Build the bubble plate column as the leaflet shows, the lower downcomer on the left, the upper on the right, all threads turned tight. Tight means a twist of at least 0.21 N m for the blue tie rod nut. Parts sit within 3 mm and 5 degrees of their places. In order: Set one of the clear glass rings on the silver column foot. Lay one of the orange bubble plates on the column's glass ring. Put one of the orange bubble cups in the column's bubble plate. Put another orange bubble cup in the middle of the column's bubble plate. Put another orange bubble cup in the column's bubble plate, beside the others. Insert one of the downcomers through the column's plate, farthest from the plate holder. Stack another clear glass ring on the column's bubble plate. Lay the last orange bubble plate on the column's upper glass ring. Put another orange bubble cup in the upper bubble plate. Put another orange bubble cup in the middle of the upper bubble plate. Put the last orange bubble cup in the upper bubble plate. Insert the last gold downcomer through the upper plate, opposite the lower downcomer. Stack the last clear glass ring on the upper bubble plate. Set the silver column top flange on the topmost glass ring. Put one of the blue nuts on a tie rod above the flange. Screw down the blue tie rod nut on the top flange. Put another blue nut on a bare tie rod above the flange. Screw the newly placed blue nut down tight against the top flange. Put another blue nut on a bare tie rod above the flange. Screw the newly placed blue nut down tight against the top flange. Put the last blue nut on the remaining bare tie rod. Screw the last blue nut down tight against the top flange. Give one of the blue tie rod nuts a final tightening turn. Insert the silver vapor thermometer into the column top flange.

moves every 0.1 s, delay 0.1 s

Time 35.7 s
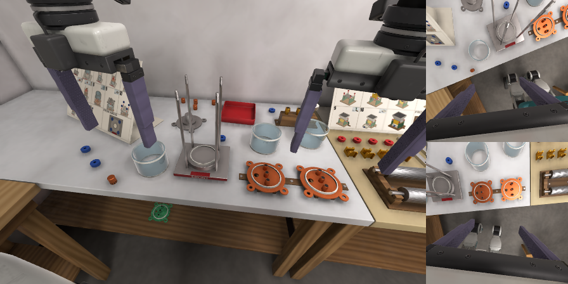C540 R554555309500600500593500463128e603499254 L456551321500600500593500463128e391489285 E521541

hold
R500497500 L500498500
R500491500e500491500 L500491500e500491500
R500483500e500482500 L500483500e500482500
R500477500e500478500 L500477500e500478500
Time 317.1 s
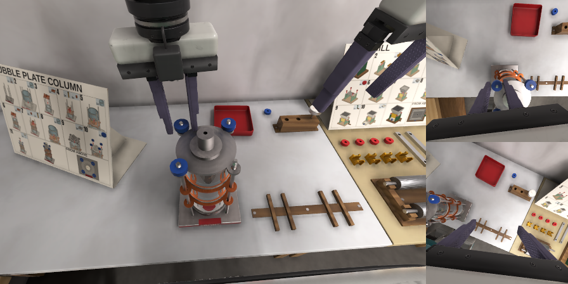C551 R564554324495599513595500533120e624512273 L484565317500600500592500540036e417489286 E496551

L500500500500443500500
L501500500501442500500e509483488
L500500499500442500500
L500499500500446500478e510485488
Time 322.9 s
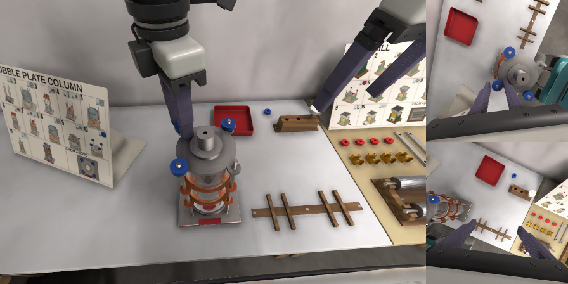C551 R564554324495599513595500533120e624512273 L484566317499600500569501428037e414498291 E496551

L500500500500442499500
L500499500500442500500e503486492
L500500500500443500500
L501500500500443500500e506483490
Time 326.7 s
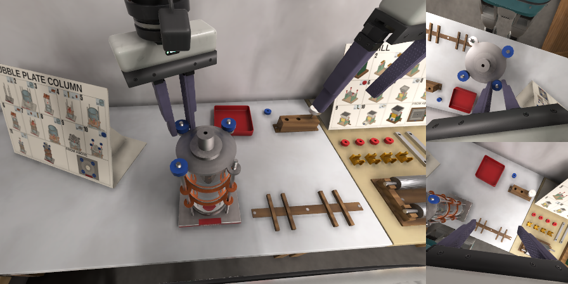C551 R564554324495599513595500533120e624512273 L484566317499600500404500473027e414512297 E496551

L500500500499558500500
L500500500499558500500e501509503
L500500500500558500500
L500500500500554500510
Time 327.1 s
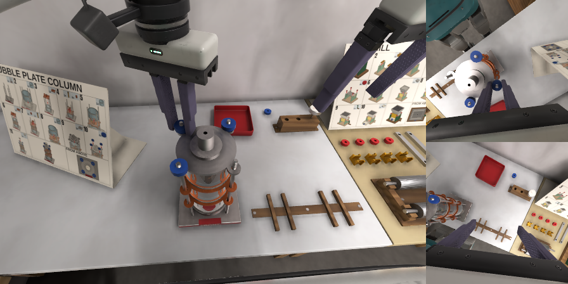C551 R564554324495599513595500533120e624512273 L484566317499600500418499558027e414516298 E496551

L500500500500534500500
Le498499499
hold
L500500500500500500500
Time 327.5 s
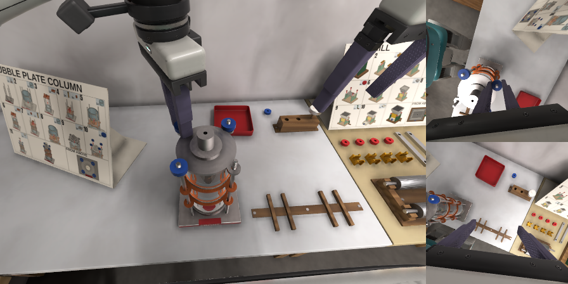C551 R564554324495599513595500533120e624512273 L484566317500600501448499586035e414517299 E496551

hold
L500500500500496500500
L500500500500475500500
L500500500500453500500
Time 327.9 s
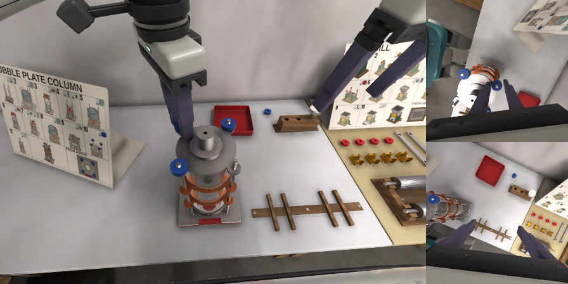C551 R564554324495599513595500533120e624512273 L484566317500600500442499581037e414517299 E496551

L500500500500444500500e499490497
L500500500500443500500
L500499500500442500500e498489496
L500500500500442499500
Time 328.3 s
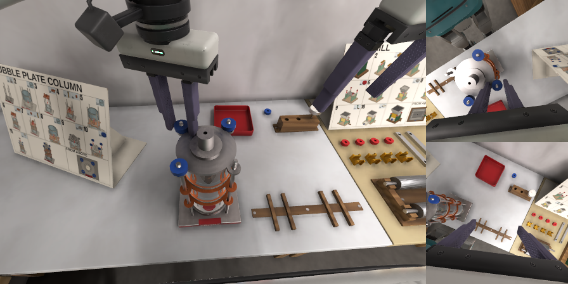C551 R564554324495599513595500533120e624512273 L484566317499600500401499511037e414513297 E496551

L500500500500442500500
L500500500500442500500e500489496
L500500500500443500500
L500500500500443500500e500487495
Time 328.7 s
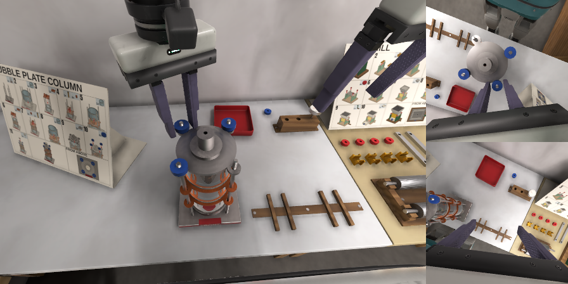C551 R564553324495599513595500533120e624512273 L484566317500600500429500430037e413508295 E496551

L500500500500442500500
L500499500500442500500
L500500500500442500500e501488495
L500500500500442500500
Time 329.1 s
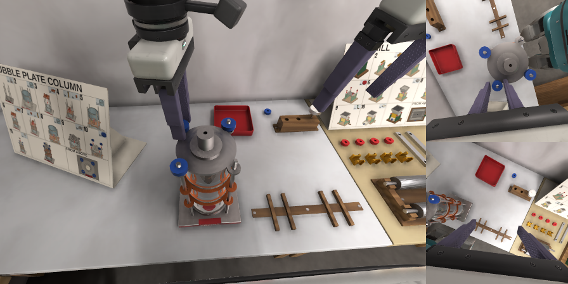C551 R564553324495599513595500533120e624512273 L484566317500600500509500400037e413503293 E496551

L500500499500443500500e502486494
L500500500500443500500
L500500500500442500500e503486493
L500500500500446500478
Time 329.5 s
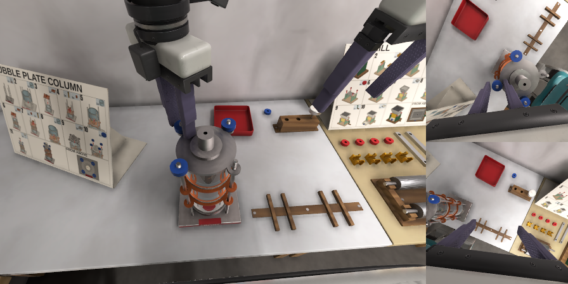C551 R564554324495599513595500533120e624512273 L484566317500600500583501444037e414497291 E496551

L500500500500467500500
L500500500
hold
L500500500500500500500
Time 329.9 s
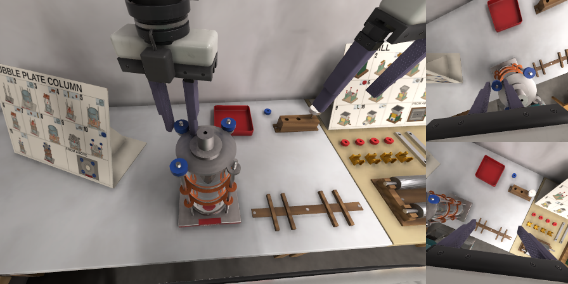C551 R564553324495599513595500533120e624512273 L484566317499600500598501481027e415495290 E496551

hold
hold
hold
L500500500500523500500e499504502
L500500500500546500500
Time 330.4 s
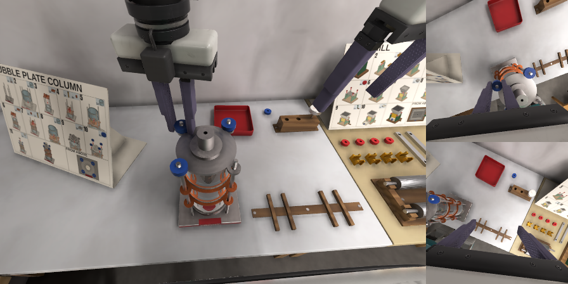C551 R564553324495599513595500533120e624512273 L484566317499600500594501467027e415496290 E496551

L500500500500554500500e497512506
L500500500500555500500
L500500500500555500500e498513506
L500500500499555500500
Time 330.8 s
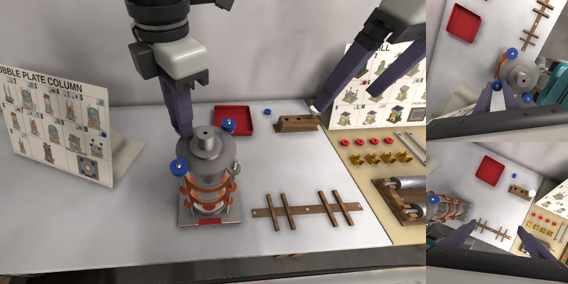C551 R564554324495599513595500533120e624512273 L484566317500600501539501408027e414502293 E496551

L500500500499555500500e499511505
L500500500500554500500
L500500500499554500500
L500500501499555500500e501510504
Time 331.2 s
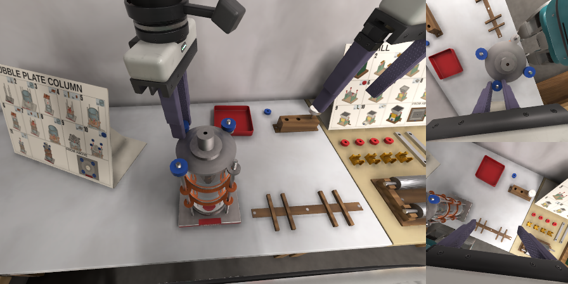C551 R564554324495599513595500533120e624512273 L484566317500600500458500409027e413508295 E496551

L500500501500555500500
L500500501500553500500
L500500501500544500500
L500500501500534500500e501504502
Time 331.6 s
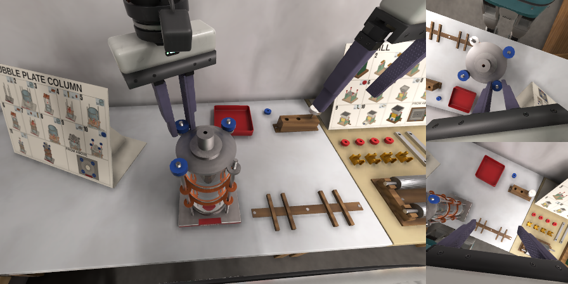C551 R564553324495599513595500533120e624512273 L484566317500600500407500464027e413512297 E496551

L500500501500530500500
L500500501500530500500
L500500501500530500500
L500500501500530500500
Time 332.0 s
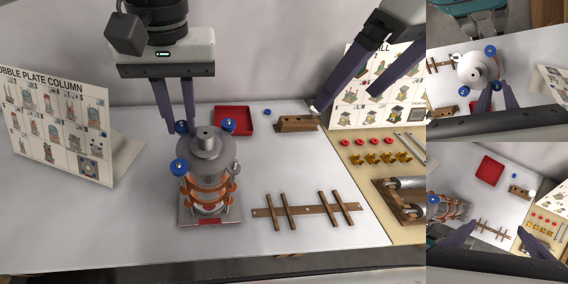C551 R564554324495599513595500533120e624512273 L484566317500600500400500509027e413514298 E496551

L500500501500530500500e502501501
L500500501500530500500
L500500501500530500500
L500500501500528500500
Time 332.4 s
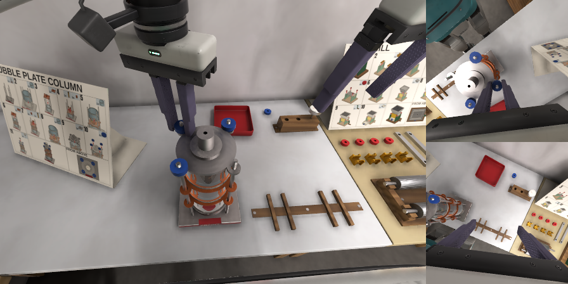C551 R564554324495599513595500533120e624512273 L484566317500600500413500550027e414516298 E496551

L500500501500519500500
hold
hold
L500499501500502500510
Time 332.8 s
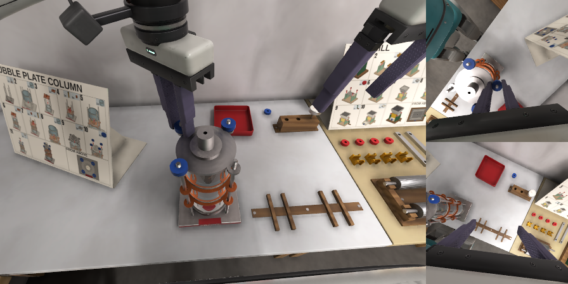C551 R564554324495599513595500533120e624512273 L484566317500600500422500563027e414517298 E496551

hold
hold
hold
hold
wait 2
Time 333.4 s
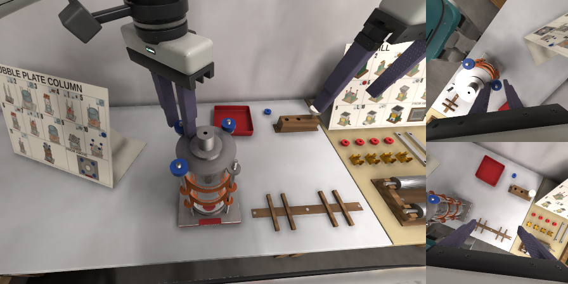C551 R564554324495599513595500533120e624512273 L484566317500600500423500564037e414517298 E496551

hold
R499507510501501500460 L500488499e501482495
R498516522501501500460 L499475499500499500500e501473492
R498525534502502501460 L494470500500495500500e498474490
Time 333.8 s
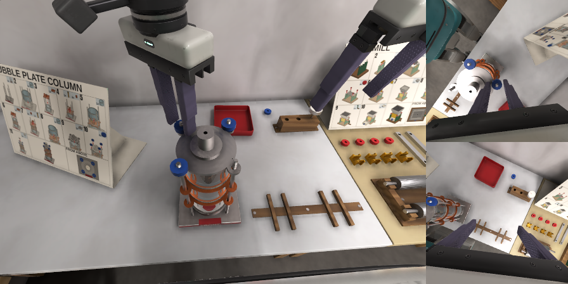C551 R563557329495599514595500532120e623513275 L484560317500600500423500563037e414510297 E496551

R497532544504504502500 L487472500500489501500e494474487
R496535549506505502500 L480480499499478501500e487480486
R496536550507505501460 L476490498499468500500e482489487
R496536551507505501462 L475497498499464500500e480495488
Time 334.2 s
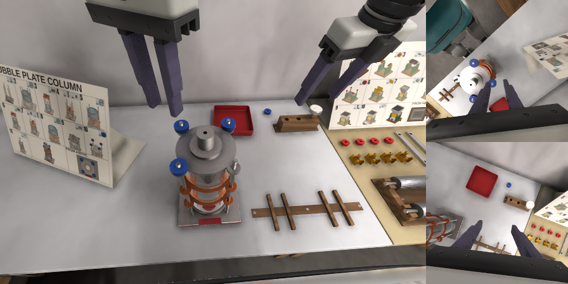C551 R562572349494598520597500525080e618517283 L476552317500600499407500536037e408502291 E496551

R496536552507506502500 L477500498498463500500e482496488
R497536552508506502500 L479501499498462500500e484496488
R497536552508506501500 L480501499498462501500
R496536551508506501500 L481501498498463500500
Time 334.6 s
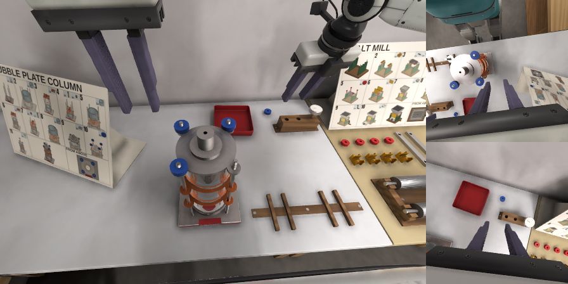C551 R561588372495595529599500517046e610523293 L467552316501600497402500479037e401501285 E496551

R496536551508506501500 L482501498499463500500
R497536551507506501500e472518522 L483501499499462500500e485496486
R497537549507505501500e469520521 L484500499499462499500e486495485
R497540539506504500500e473523516 L483500499499462499500e485498485
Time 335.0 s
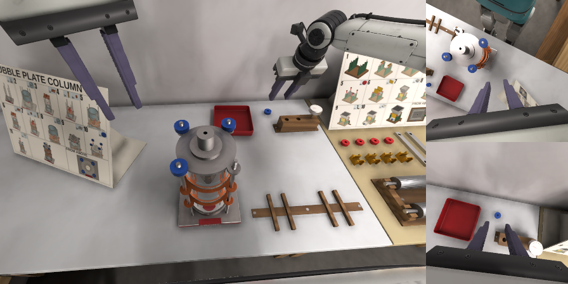C551 R559604394496592538600500509046e598531303 L459552315504600497430500429037e393500279 E496551

R498541526505503500500e478524511 L483501499499463499500e486499485
R499534514e487519506 L484501499499463499500e486499485
R500524506 L484500500499462499500e486500485
R500512502 L483501500499462499500e486500484
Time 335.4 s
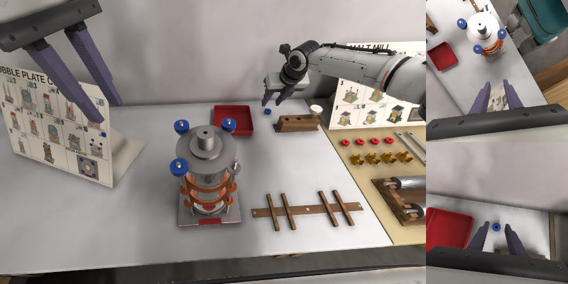C551 R559619401497591542600500506046e591540306 L452552315508600499480500402037e387500273 E496551

R500504500 L483501500500462499500e486500483
R500500500 L482501500500463498500e487501483
L482501500500463499500e487501482
L481500500501462499500e489501483
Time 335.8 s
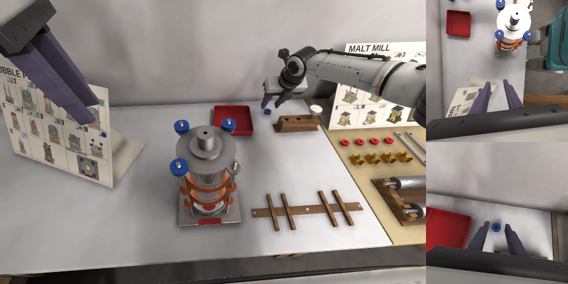C551 R559620401497591542600500506046e591540306 L444553315509599504537500407037e381500265 E496551

L480500500501462499500e489502483
L478501499501462499500e490502484
R500500500 L477501500501463499500e491502484
L476501500501465499500
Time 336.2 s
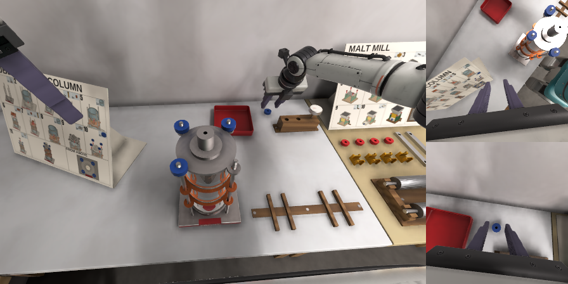C551 R559620401497591542600500506046e591540306 L434553315507599511582500443037e376501257 E496551

L476501499501468500500
L479501499500475500500
L485501500500483500500
L492500500500492500500
